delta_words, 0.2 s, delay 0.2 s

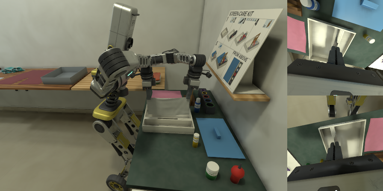R 6 424 737, 4 100 -1, 9 1 100, 2. L 230 424 722, -14 99 1, -8 0 -100, 2. Base. Camera 619, -3 49 87, 100 6 0

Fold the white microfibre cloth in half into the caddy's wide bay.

R right 3 away 18 tipaway 1 cw 3 open 1 L right 1 away 5 cw 3 open 1 B500500500
